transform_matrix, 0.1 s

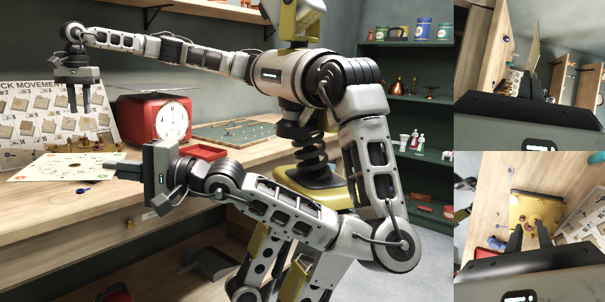R 580 -278 208, 0 0 -100, 95 -32 0, 29. L 486 172 170, 86 -50 -1, 0 -1 100, 1. Base. Camera 459 773 370, -29 -92 -27, -96 29 3
right matrix: 0.317 0.948 -0.003 0.580 0.948 -0.317 0.000 -0.278 0.000 -0.003 -1.000 0.208; gripper: 0.029
left matrix: 0.504 0.004 0.864 0.486 0.864 -0.007 -0.504 0.172 0.004 1.000 -0.007 0.170; gripper: 0.001
base: 0.000 0.000 0.000

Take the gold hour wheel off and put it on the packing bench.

right matrix: 0.317 0.948 -0.002 0.578 0.948 -0.317 -0.001 -0.313 -0.001 -0.001 -1.000 0.185
left matrix: 0.504 -0.013 0.864 0.486 0.864 0.002 -0.504 0.170 0.005 1.000 0.012 0.171; gripper: 0.000
